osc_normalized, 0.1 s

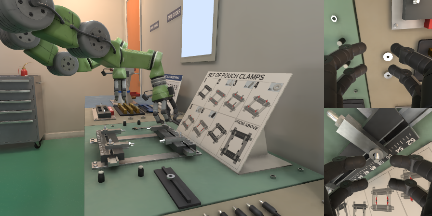R 567 65 65, 19 -23 -95, 71 71 -3, 29, tips 18 -22 130, 18 23 131, -18 22 130, -18 -22 131. L 428 413 128, 0 -1 -100, 9 100 -1, 33, tips 18 25 147, 18 -24 147, -18 -24 146, -18 25 147. Base. Camera 261 -711 273, 33 93 -18, 94 -33 1

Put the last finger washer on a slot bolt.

[-0.001, -0.108, 0.059, 0.005, 0.000, -0.062, 0.54, 0.000, 0.000, 0.000, 0.000, 0.000, 0.000, 0.000, 0.000, 0.000, 0.000, 0.000, 0.000, 0.001, 0.002, -0.001, 0.000, 0.000, 0.000, 0.46, 0.000, 0.000, 0.000, 0.000, 0.000, 0.000, 0.000, 0.000, 0.000, 0.000, 0.000, 0.000, 0.000, 0.000, 0.000]
